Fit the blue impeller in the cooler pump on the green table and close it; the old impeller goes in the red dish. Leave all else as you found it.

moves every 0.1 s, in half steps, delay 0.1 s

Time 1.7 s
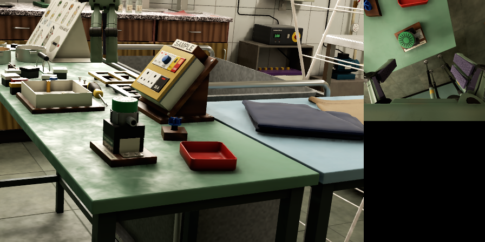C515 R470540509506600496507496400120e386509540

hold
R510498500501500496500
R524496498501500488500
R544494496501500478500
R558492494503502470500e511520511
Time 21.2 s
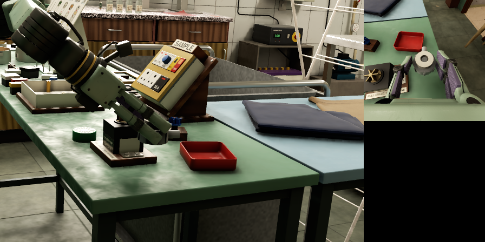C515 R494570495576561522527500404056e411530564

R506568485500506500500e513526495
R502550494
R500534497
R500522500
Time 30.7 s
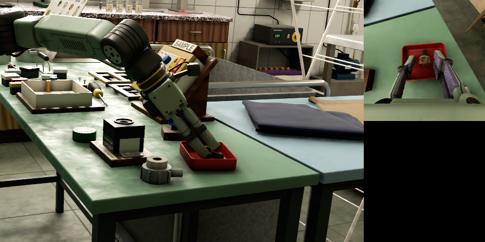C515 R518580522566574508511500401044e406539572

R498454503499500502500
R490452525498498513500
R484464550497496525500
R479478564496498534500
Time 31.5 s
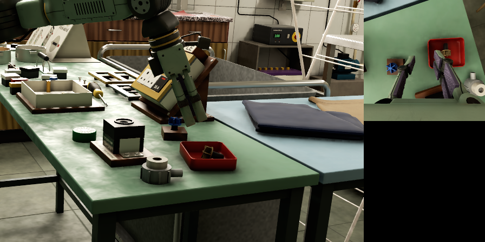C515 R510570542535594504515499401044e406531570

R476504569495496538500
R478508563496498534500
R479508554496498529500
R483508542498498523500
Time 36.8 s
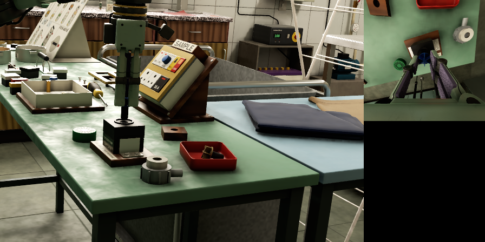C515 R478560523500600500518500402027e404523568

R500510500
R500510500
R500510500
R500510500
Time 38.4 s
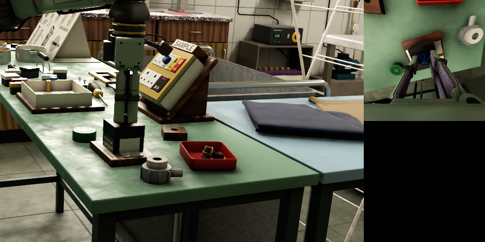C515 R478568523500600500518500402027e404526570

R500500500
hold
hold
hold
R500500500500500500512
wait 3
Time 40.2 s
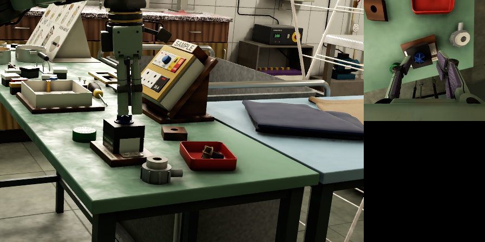C515 R481561518514599504519501402068e402521569

R522498462506498467500
R521500461506498467500
R522502459507498466500e507510500
R521502461507498466500e514524500
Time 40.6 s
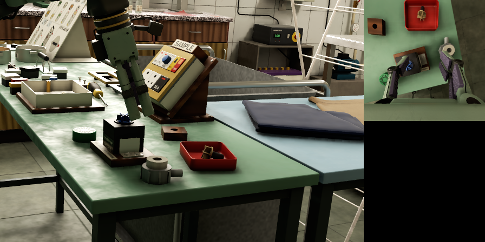C515 R486561509538592509521501402072e402520569

R522502459506498465500e515518496
R522504459506498465500e513502489
R522508459507498466500e515498486
R519514462508498469500
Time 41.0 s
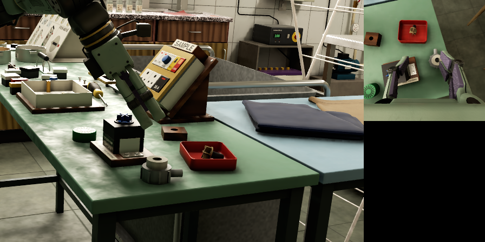C515 R491562501560578515523501403072e405522567

R517524466506498470500
R515530472506498475500
R511536478503500482500
R506538487503500490500
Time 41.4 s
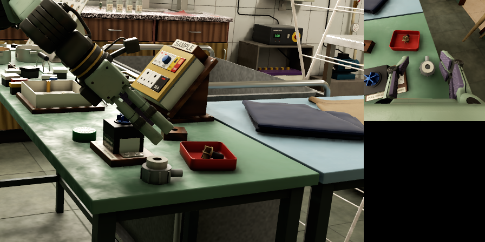C515 R494567493575563519524500403072e410524563

R502530494
R501516498
R499506502
R499502502
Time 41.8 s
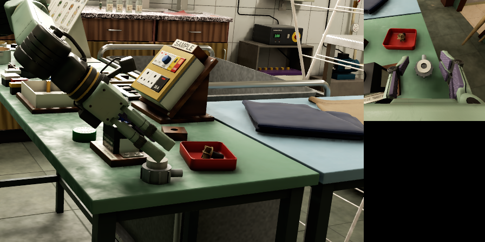C515 R495572492577561520524501403072e412526563

hold
hold
R499518502
R499538502
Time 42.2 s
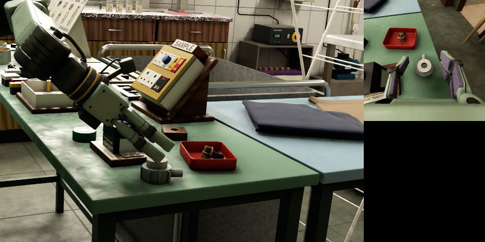C515 R495574492577561520524500403072e412527563

R500544500
R500540500
R500528500
R500516500
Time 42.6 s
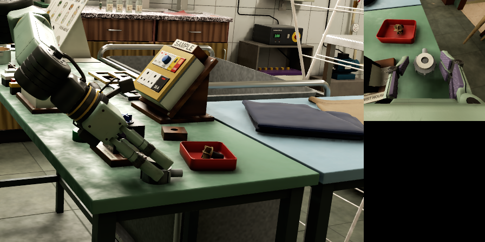C515 R495582493577561520525500403072e413530563

R498508499
hold
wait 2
R500500500498500499476
hold
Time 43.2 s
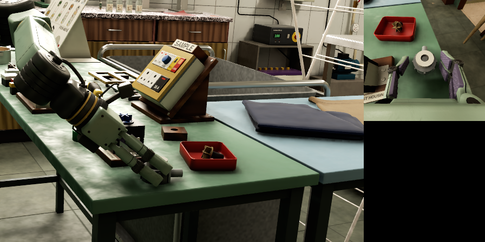C515 R495583493577561519524500403072e413532563

R500500500500500500500
hold
hold
hold
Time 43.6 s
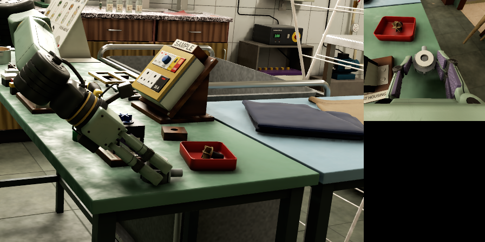C515 R495583493577561519524500403057e413532563

hold
hold
hold
hold
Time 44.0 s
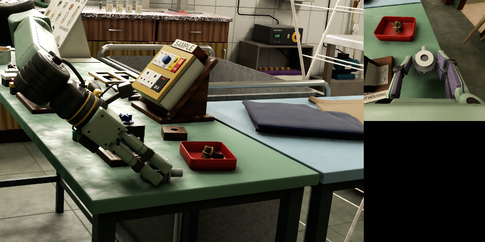C515 R495583493577561519524500403056e413532563

hold
hold
R500482500
R500460503
R494436513500498500500
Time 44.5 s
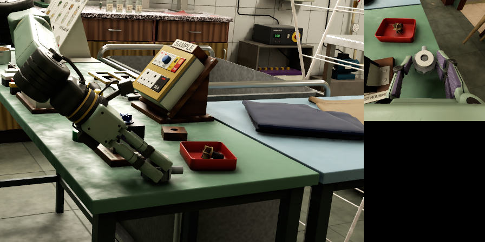C515 R495579493577561519524500403056e412530563

R487418522500494500500e470454511
R474418540500490500500e462460519
R464426558500486500500e460490533
R457444575500484500500e453506542
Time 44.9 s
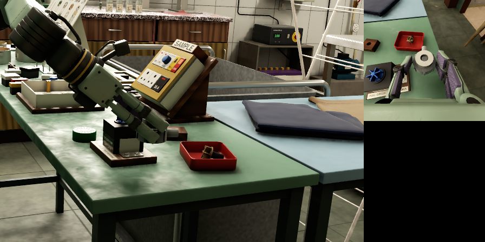C515 R489562501576561524530500405056e405524568

R454464582500482500500e445502542
R454482578503482500500
R458496569503484500500
R468510551500488500500
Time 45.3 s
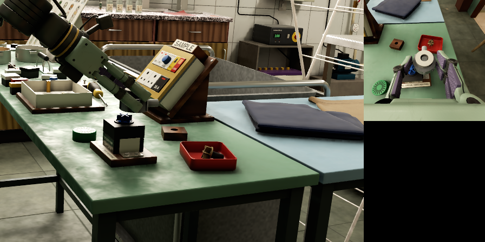C515 R480557516573560532541500409056e395524575

R480522535499490502500
R490522517
R497516505
hold
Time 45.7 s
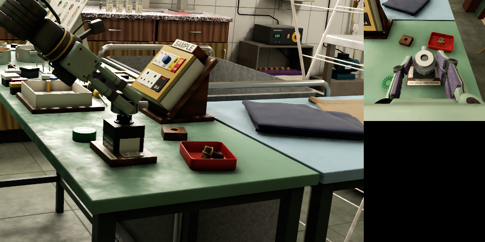C515 R477561522570561536546500411056e390526579

hold
hold
R500506500
R502512501
R502514501
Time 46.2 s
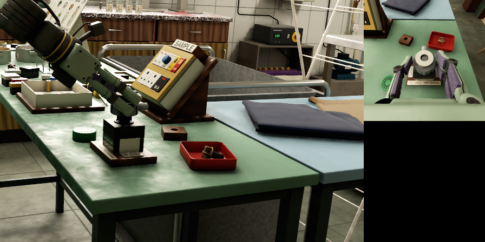C515 R477562522570561536546500411056e390526579

R500512500
R498512499
R500512500
R500512500
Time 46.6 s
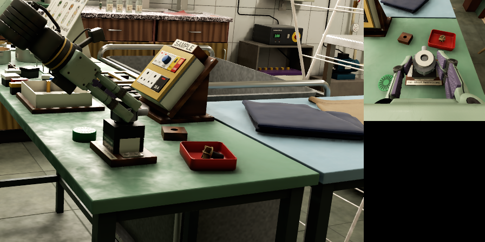C515 R477565522571561536546500411056e390527580

R500512500
R500514500500500500500
R500516500
hold
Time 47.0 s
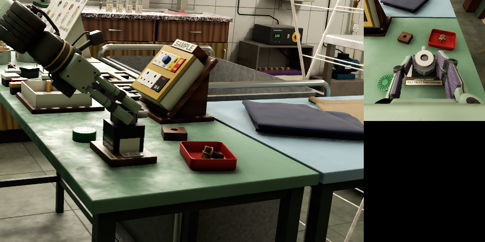C515 R477565522571560536546500411056e390528580

hold
R502516501498508503500
R502516501498516503500
R500514503500528503500
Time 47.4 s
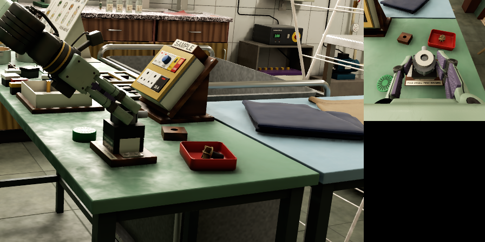C515 R477565522573560534542500409056e388529581

R500512503500536503500
R500510503500538503500
R500508503500540503500
R500506503500538503500
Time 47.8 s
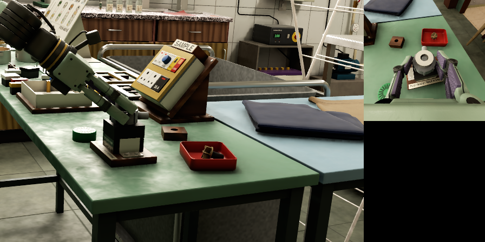C515 R476566522578560517521500402056e377534587

R500506503500538503500
R500504503500540503500
R500504503500540503500
R500504503500538503500e461516509
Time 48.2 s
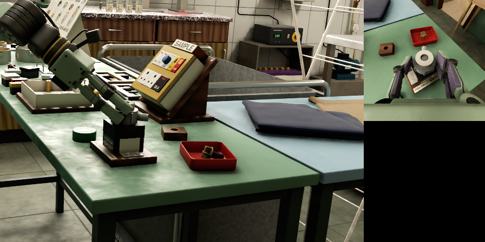C515 R476566523579560490487500401056e363542592

R500504503502538501500
R502504504502540501500
R502504504502538501500
R502504504502538501500
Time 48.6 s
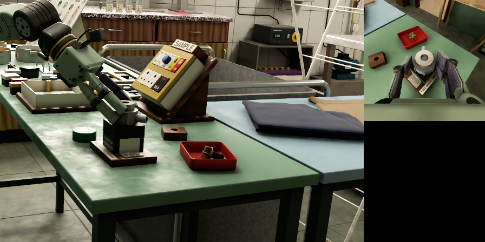C515 R477566524572560467459500409056e358548593

R503504502502538501500
R503504502500538500500
R503504502500540500500
R503504502501538498500
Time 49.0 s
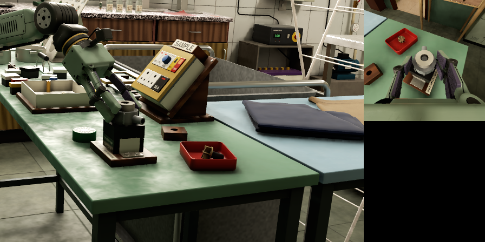C515 R477566524562561450437500422056e361555593

R503504502501538498500
R503504502500536500500
R502504501500530500500
R502502501501522498500
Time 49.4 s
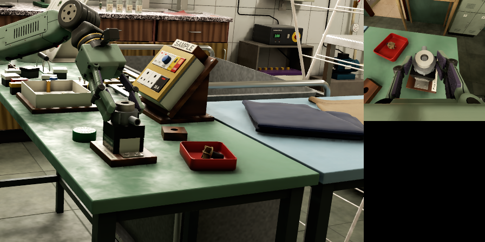C515 R477566524544561433416500445056e371562591

R502502501501518498500
R502500501500514500500
R502498501500510500500
R502498501501506498500
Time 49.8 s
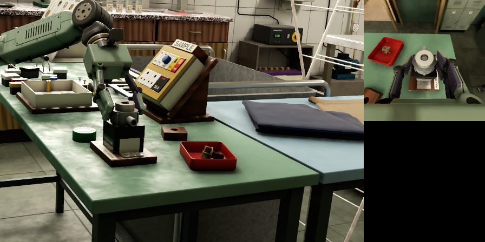C515 R477566524536561429411500455056e374563589

R502496501
hold
hold
R500500500500500500500
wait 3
R500500500500500500512
hold
hold
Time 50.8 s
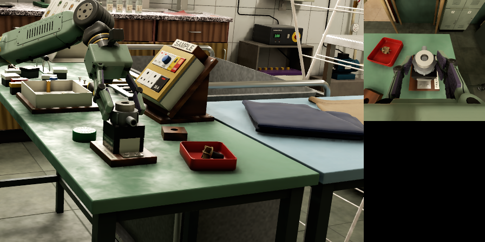C515 R477566524536561429411500455061e374563590

hold
hold
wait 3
R500476500501504498503
R498456503
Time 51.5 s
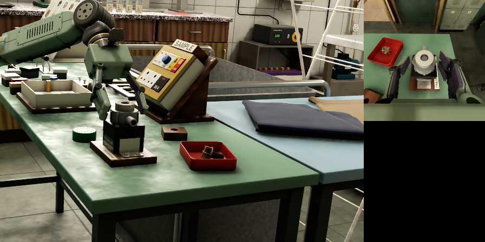C515 R477566524535561429411500455069e375562589

R488462514500490500500
R473486525499476502500
R464506533500468500500
R460522535500466500500
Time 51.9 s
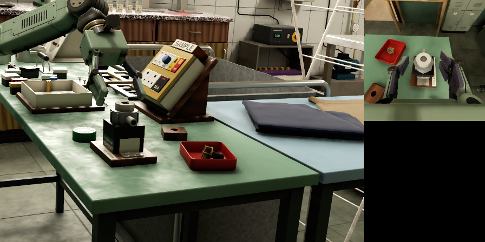C515 R474559528543561433416500446072e365559592

R458532539500464500500
R458534539500464500500
R458534539500464500500
R459534537500466500500
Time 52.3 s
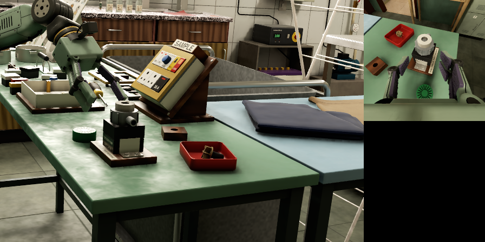C515 R465566536560561448434500425072e344561593

R463532535500468500500
R469530530499472502500
R474528523499478502500
R480522518500484500500
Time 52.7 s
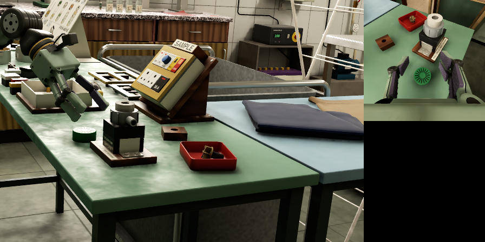C515 R457572543569561461451500413072e332562592

R487518511502490501500
R494512505
R499508502
R499502502500500500500
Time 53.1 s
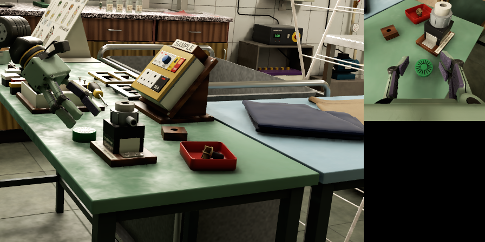C515 R454576545572561467458500409072e326562590

hold
R500500500
hold
R502514501
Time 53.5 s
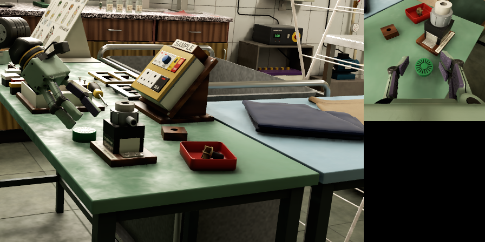C515 R454577546572561467459500409072e326563590

R502524501
R499526502
R497522500
R500516500
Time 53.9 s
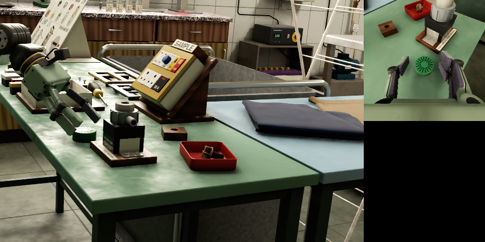C515 R454581546572561467458500409072e325566590

R500510500
R500504500
hold
hold
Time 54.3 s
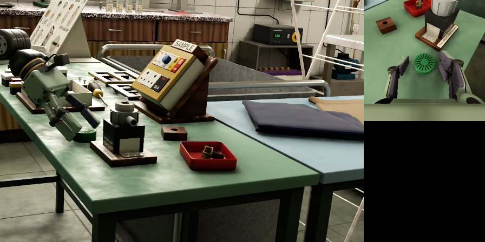C515 R454583546572561467458500409072e325566589

R500500500500500500469
hold
hold
hold
hold
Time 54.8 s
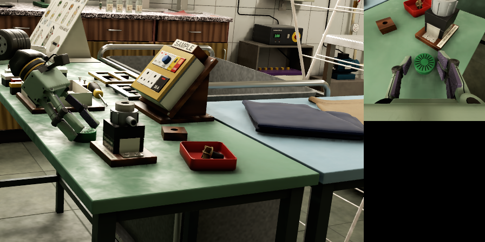C515 R454583546572561467458500409052e325566589

hold
hold
hold
hold
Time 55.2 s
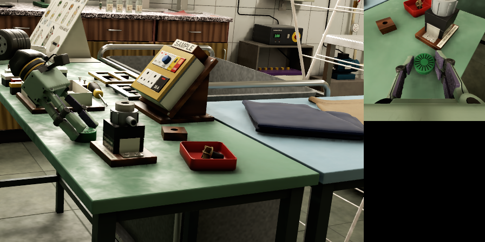C515 R454583546572561467458500409049e325566589

hold
hold
hold
R500480500
R501458498
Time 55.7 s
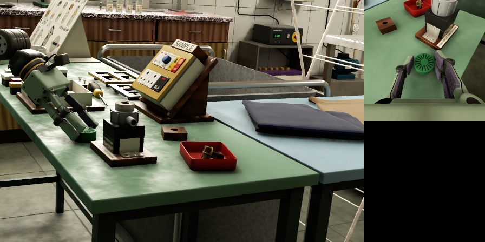C515 R454583546572561467458500409049e325566590

R505432496500498500500
R510410490500496500500
R521400478500494500500
R533404467500490500500
